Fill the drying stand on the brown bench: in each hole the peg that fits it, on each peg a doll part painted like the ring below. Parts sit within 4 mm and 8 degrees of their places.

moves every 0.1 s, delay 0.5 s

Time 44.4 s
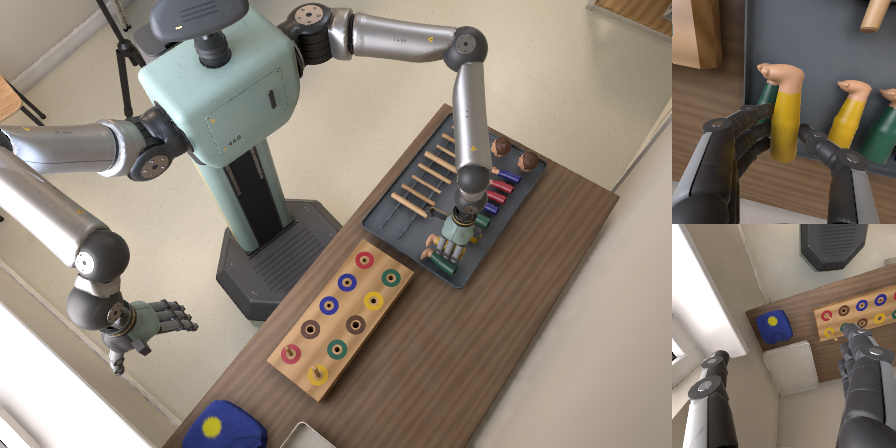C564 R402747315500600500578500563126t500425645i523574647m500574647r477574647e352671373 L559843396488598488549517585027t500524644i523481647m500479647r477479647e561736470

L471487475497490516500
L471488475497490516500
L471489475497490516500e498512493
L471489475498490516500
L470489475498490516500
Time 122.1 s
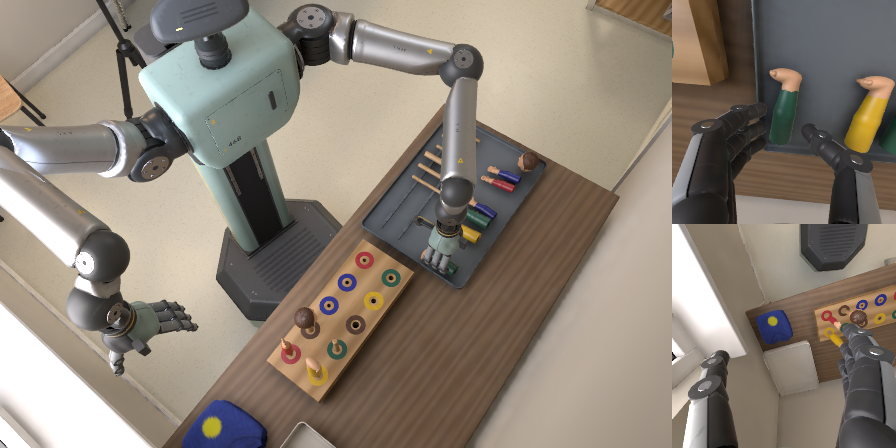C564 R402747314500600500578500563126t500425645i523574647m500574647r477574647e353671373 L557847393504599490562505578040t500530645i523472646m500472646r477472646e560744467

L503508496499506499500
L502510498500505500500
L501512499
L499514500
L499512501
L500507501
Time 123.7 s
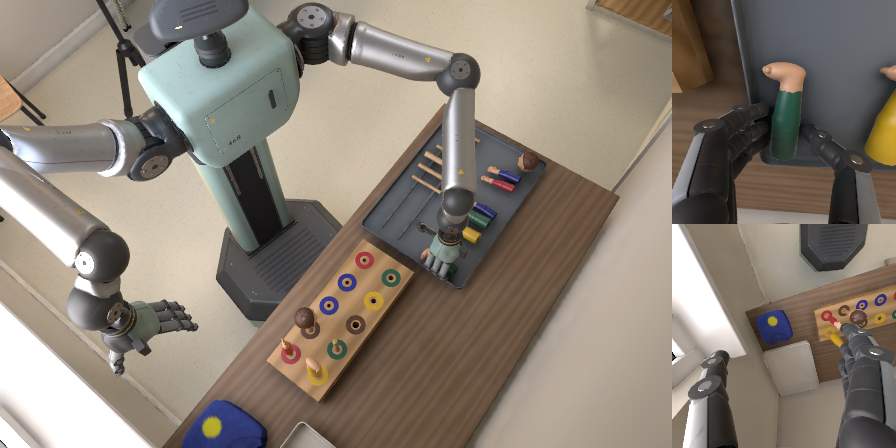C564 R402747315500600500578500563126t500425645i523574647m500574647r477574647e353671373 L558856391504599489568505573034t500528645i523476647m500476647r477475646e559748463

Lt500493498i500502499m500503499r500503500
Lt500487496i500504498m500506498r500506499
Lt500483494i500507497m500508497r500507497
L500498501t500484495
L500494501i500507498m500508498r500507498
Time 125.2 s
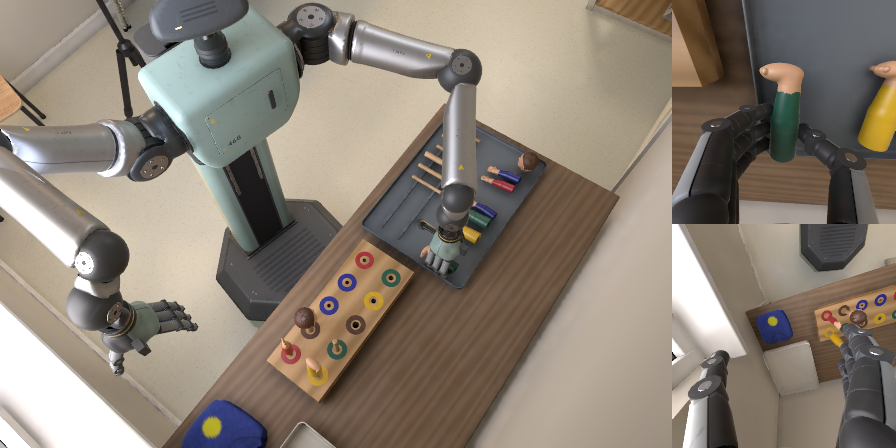C564 R402747314500600500578500563126t500425645i523574647m500574647r477574647e352671373 L558851390504599489568505573026t500523645i523480646m500479647r477478647e559745464

L483482486498490516500
L481482485498490516500
L480483484498490516500
L479485484498490516500
L479486484498490516500
L478487484498490516500e498505495
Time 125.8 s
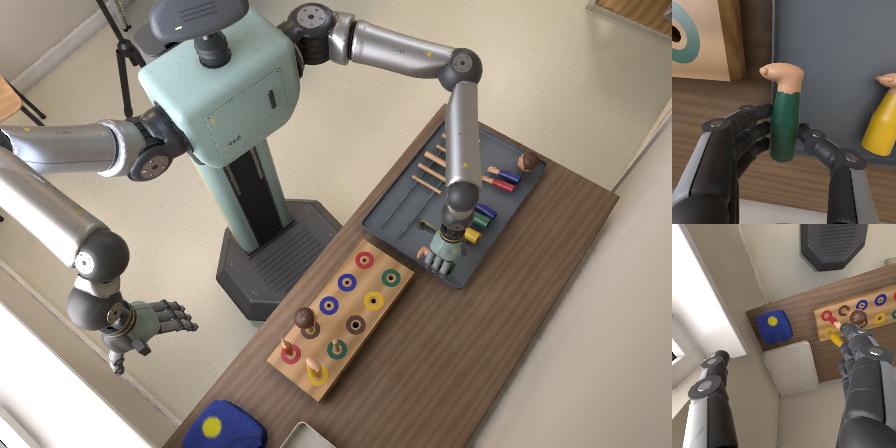C564 R402747315500600500578500563126t500425645i523574647m500574647r477574647e352671373 L553845387491599488559515579026t500523645i523480646m500479647r477478647e559745464

L478487484498489516500
L478488485499490516500
L478488484498490516500
L477489484498490516500
L477490485498489516500
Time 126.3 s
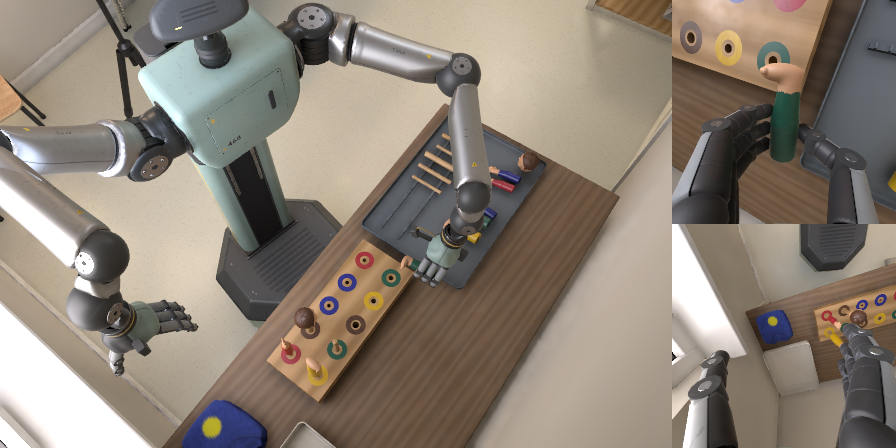C564 R402747314500600500578500563126t500425645i523574647m500574647r477574647e352671373 L541837378464591481535532588026t500523645i523480646m500479647r477478647e558748462

L477489484498489516500
L477489484498490516500
L476490484498490516500t500486495m500509497
L476490484498489517500
L477491484497489516500
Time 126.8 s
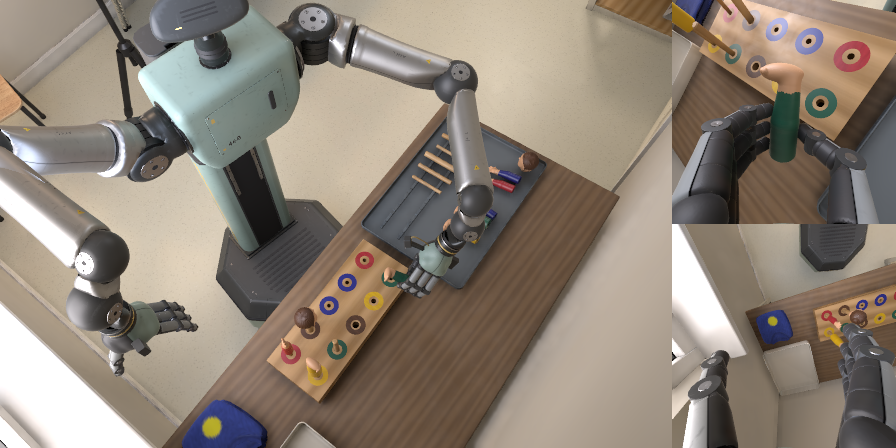C564 R402747314500600500578500563126t500425645i523574647m500574647r477574647e352671373 L527830368442575469503540592026t500523645i523480646m500479647r477478647e557755463

L476491484497490516500
L476491484498490516500
L476491484498489516500e491525505
L476492483498489516500
L476492483497490516500
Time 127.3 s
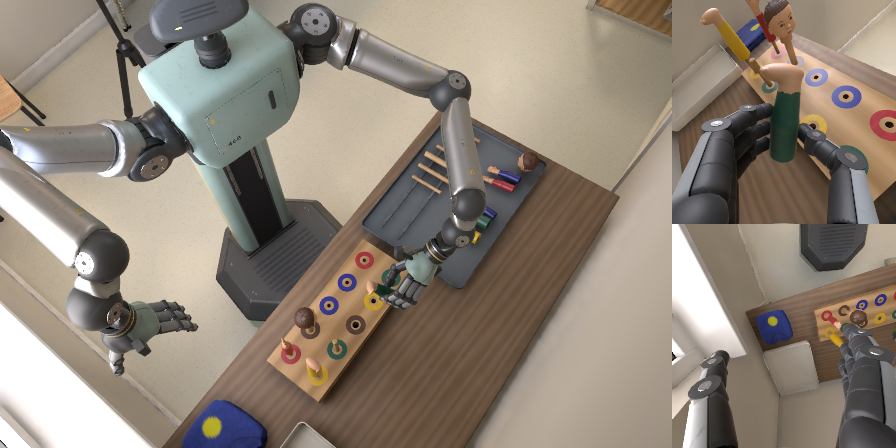C564 R402747314500600500578500563126t500425645i523574647m500574647r477574647e352671373 L515825359430557456476539589026t500523645i523480646m500479647r477478646e555767466

L475493483497490516500
L475494483498489516500
L475495481498489516500
L477497481498489516500
L481500483498490515500
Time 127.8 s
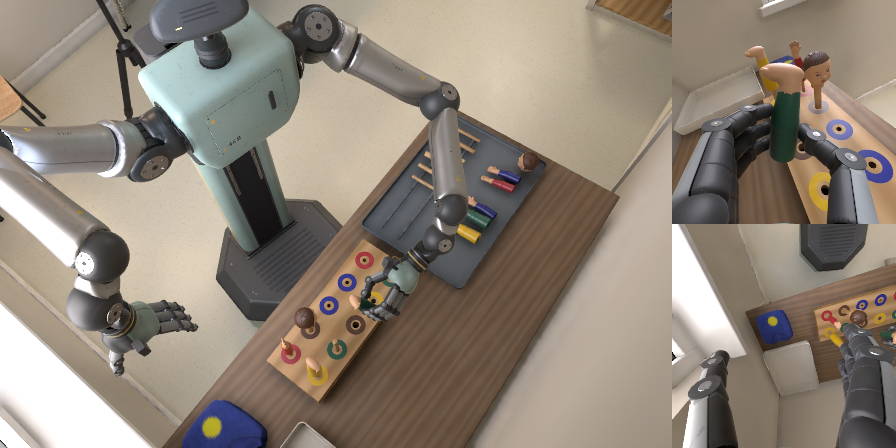C564 R402747314500600500578500563126t500425645i523574647m500574647r477574647e353671373 L502820350427534441449529581026t500523645i523480646m500479647r477478646e549781468

L484502486498491513500
L488502490498493510500
L492501493499496507500
L496500496e495503497
L498500499499498501500e499500498
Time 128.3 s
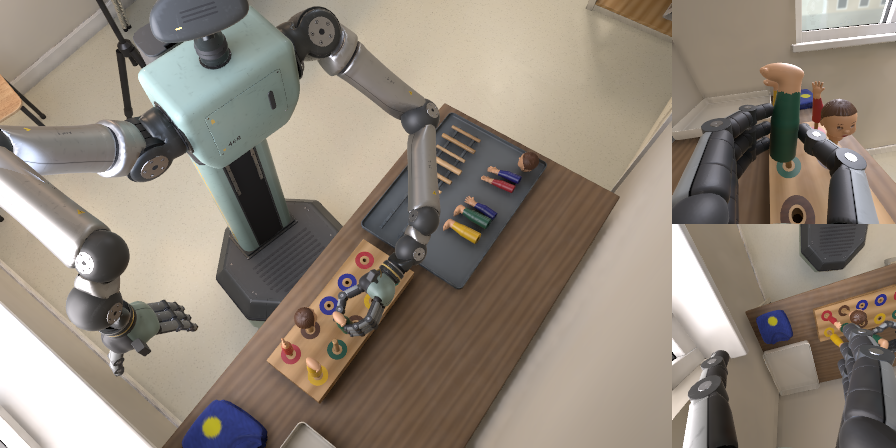C564 R402747314500600500578500563126t500425645i523574647m500574647r477574647e353671373 L488818339433511427428512568026t500523645i523480646m500479647r477478646e537797469

Le499500500
L500500502500500500500
hold
hold
hold
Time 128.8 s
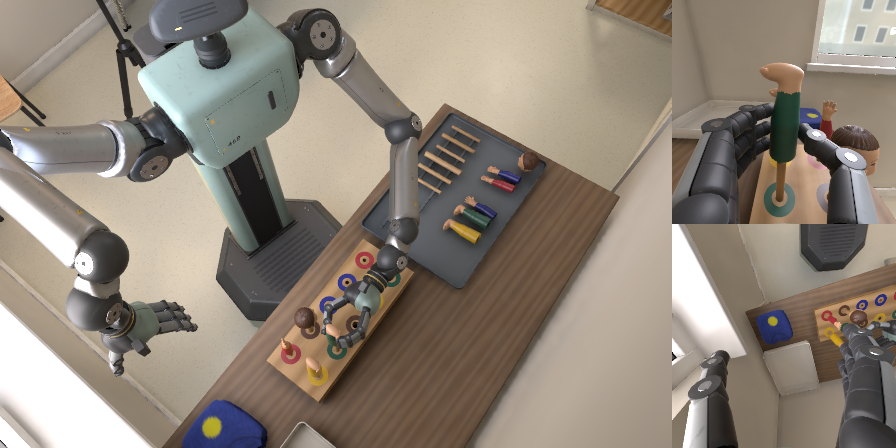C564 R402747314500600500578500563126t500425645i523574647m500574647r477574647e353671373 L483819334439501421421503561026t500523645i523480646m500479647r477478646e531803468

hold
hold
L501499502
Lt500487496r500509497
L500499502
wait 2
L500500502
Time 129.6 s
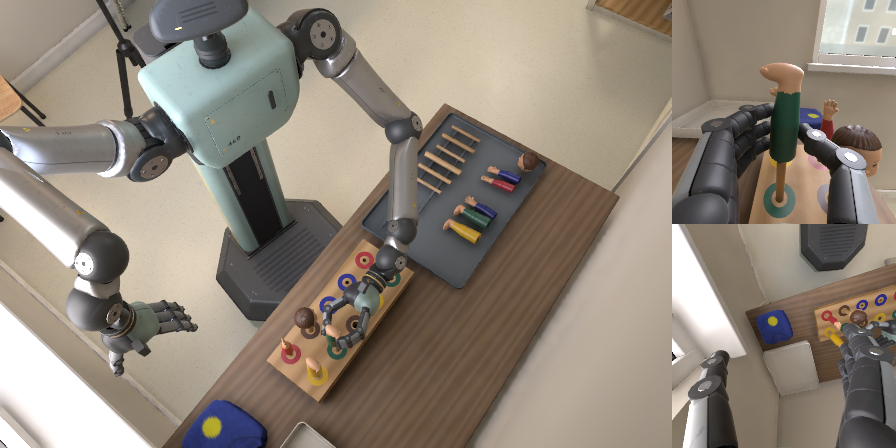C564 R402747314500600500578500563126t500425645i523574647m500574647r477574647e353671373 L483820334439501421421503561026t500523645i523480646m500479647r477478646e531803468

L501502502
L501504502
L500505502
L500504501
L500502501
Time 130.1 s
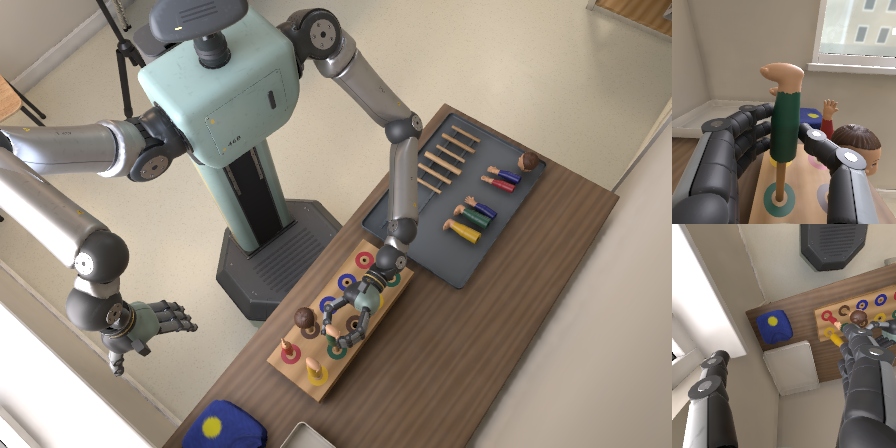C564 R402747314500600500578500563126t500425645i523574647m500574647r477574647e353671373 L484820334439501421421503561026t500523645i523480646m500479646r477479646e531803468

L500501501
L500501502
L500501502
L500501502
L500502501
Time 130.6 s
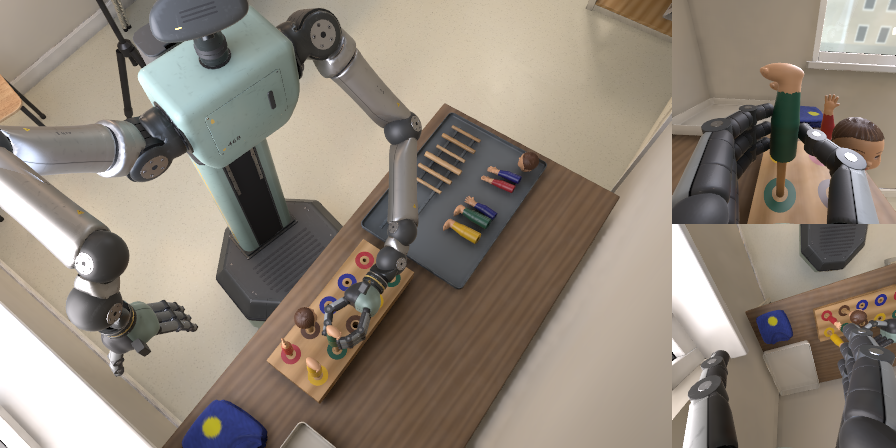C564 R402747314500600500578500563126t500425645i523574647m500574647r477574647e353671373 L484822334439501421421503561026t500523645i523480646m500479646r477479646e530803468

L500503501
L499504501
L499504502
L500504502
L500505501
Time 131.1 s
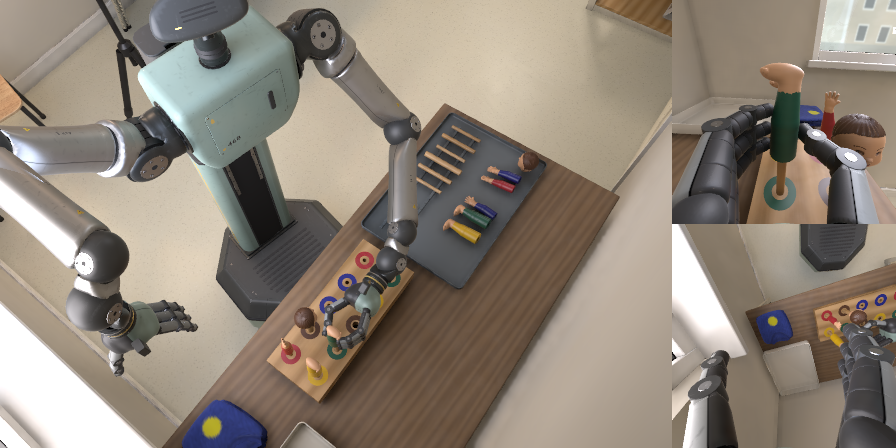C564 R402747314500600500578500563126t500425645i523574647m500574647r477574647e353671373 L484824335439501421421503561026t500523645i523480646m500479646r477479646e530803468

L500505501
L500505501
L500504502
L500504502
L500503502
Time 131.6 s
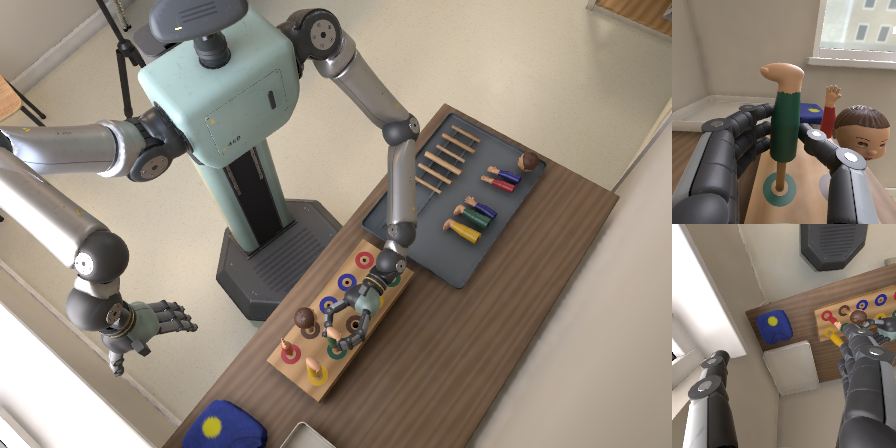C564 R402747314500600500578500563126t500425645i523574647m500574647r477574647e353671373 L484827335439501421421503561026t500523645i523480646m500479646r477479646e529804467

L500501501
hold
hold
hold
Lt500493498i500504499m500504499r500504499
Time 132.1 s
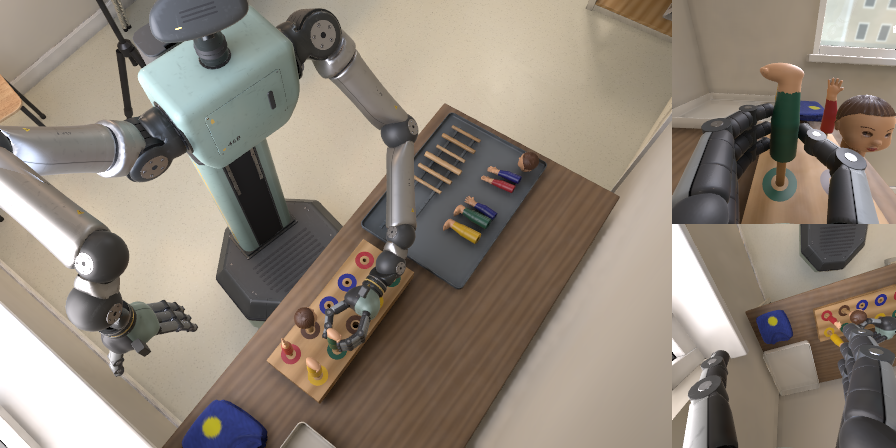C564 R402747314500600500578500563126t500425645i523574647m500574647r477574647e353671373 L484829335439501421421503561026t500523645i523480646m500479646r477479646e528804467

Lt500500499i500501500m500501500r500501500
Lt500501500i500499500m500499500r500499500
hold
Lt500500499i500498500m500499500r500499500
Lt500501500i500498500m500498500r500498500
Lt500505500i500495500m500494500r500495500
Lt500507500i500493500m500494500r500494500
Lt500505500
hold
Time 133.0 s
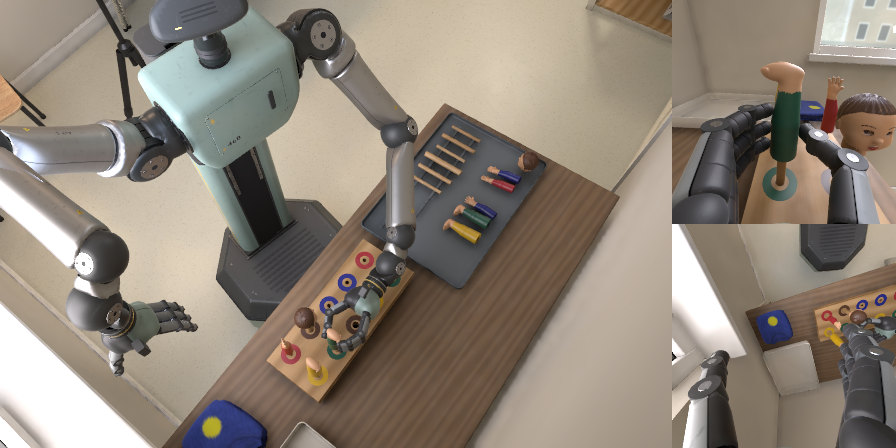C564 R402747314500600500578500563126t500425645i523574647m500574647r477574647e353671373 L484829335439501421421503561030t500525645i523478647m500477647r477477646e528804467

hold
hold
L502499505t500501500i500498500m500498500r500498500
L506499510500501499500
L511498518501503495500r500499500
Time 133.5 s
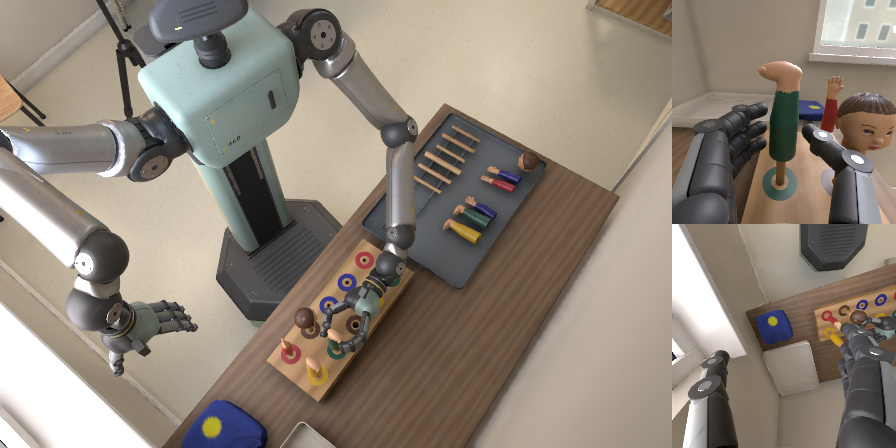C564 R402747314500600500578500563126t500425645i523574647m500574647r477574647e353671373 L484829335439501421421503561042t500531645i523472647m500472647r477471646e528804467

L516497526501506491500
L521496534501509488500
L524496542502511486500
L525496546502511484500t500496500i500504500m500504500r500503500e534467523
L525496547502511484500t500495500i500505500m500506500r500505500
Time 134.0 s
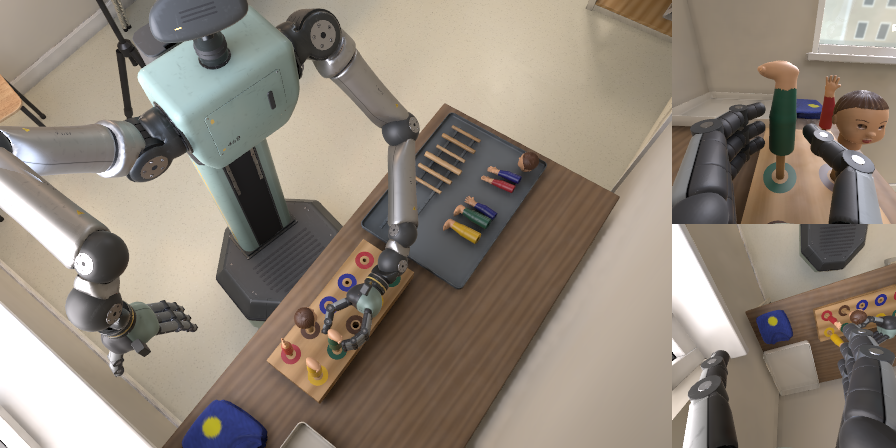C564 R402747314500600500578500563126t500425645i523574647m500574647r477574647e353671373 L487829340437505422423506563044t500532645i523470647m500470647r477470647e531803470

L525497548503512484500t500495500i500505500
L524498547503512485500t500495500i500505500m500506500r500505500
L525499548502512484500t500495500i500505500m500505500r500505500
L524500548502512484500t500495500i500505500r500505500
L523501547503511484500t500497500i500501500r500501500
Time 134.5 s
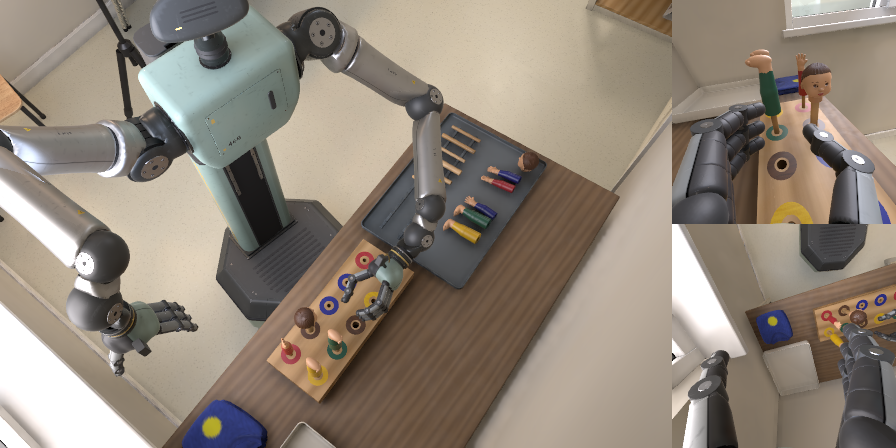C564 R402747314500600500578500563126t500425645i523574647m500574647r477574647e353671373 L501828362428526436440523576038t500529645i523473647m500473647r477473646e548788482

L522501547503511485500t500493498i500503499m500504499r500503499e511470517
L522502548503512484500t500499500i500501500m500501500r500501500e509470517
L522502547502512484500
L522503546502511484500
L522504547503511484500
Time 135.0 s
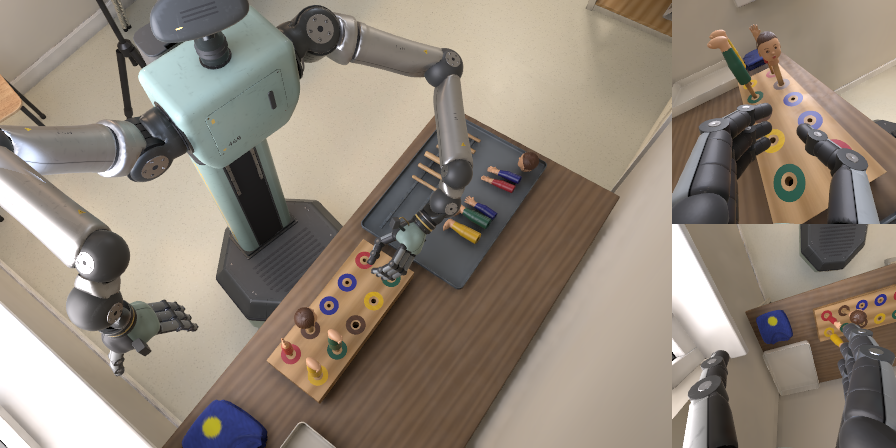C564 R402747315500600500578500563126t500425645i523574647m500574647r477574647e353671373 L515829388428550452466535587026t500523645i523478647m500479647r477478646e557772495

L521505548503512484500
L521505547503512484500
L521506547503511484500
L521507546503511485500
L520508546503511485500
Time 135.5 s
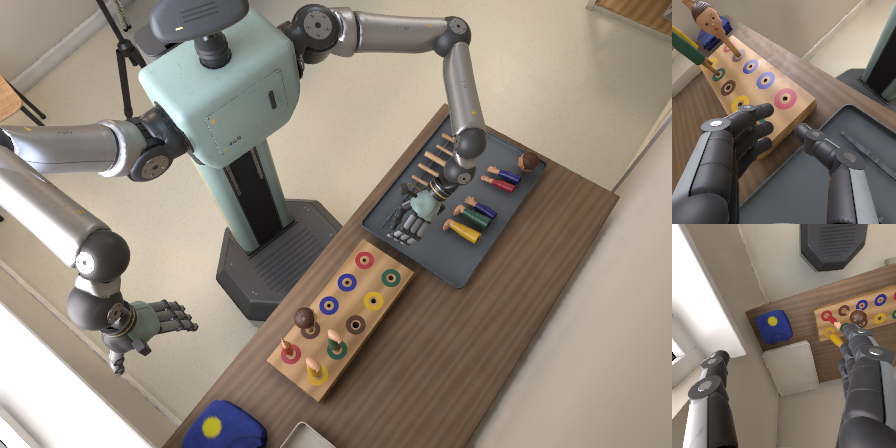C564 R402747315500600500578500563126t500425645i523574647m500574647r477574647e353671373 L527831410437570466492538592024t500522645i523479647m500480647r477479646e560758506

L520508546502511484500
L520509546502511484500
L520510547503511484500
L519511545503511484500
L520512545502511484500
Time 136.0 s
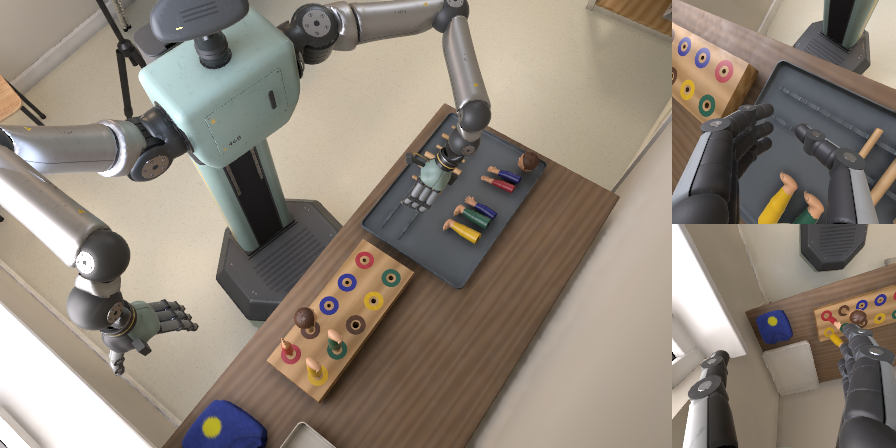C564 R402747315500600500578500563126t500425645i523574647m500574647r477574647e353671373 L541835438457588482525531592024t500522645i523479647m500480647r477479646e559751519

L519513543502510485500
L516513538502509486500
L512512531502508488500
L508508521501506491500
L504505513501503495500
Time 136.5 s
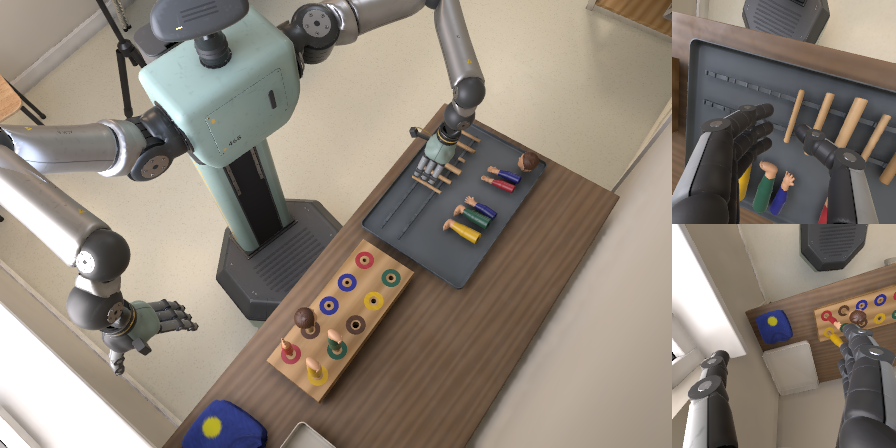C564 R403747315500600500578500563126t500425645i523574647m500574647r477574647e353671373 L554842463482598491550517585024t500522645i523479647m500480647r477479646e553745534

L502503507501501497500
hold
L500500501
hold
hold
